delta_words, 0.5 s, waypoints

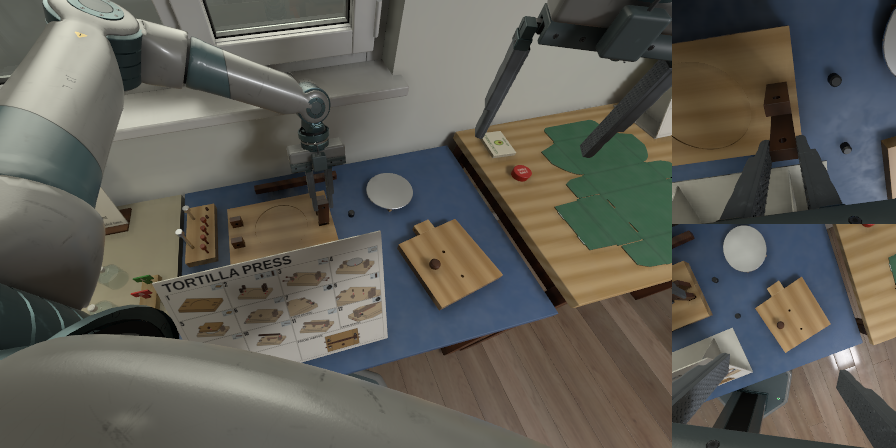R 272 264 313, 0 100 0, 96 0 -27, 128. L -36 612 456, 7 95 -30, 97 0 24, 29. Base. Head 16 57. Camera 740, 0 84 54, 100 0 0

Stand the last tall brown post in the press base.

R right 0 L down 12 tipnear 1 close 29 B500500500 E499500
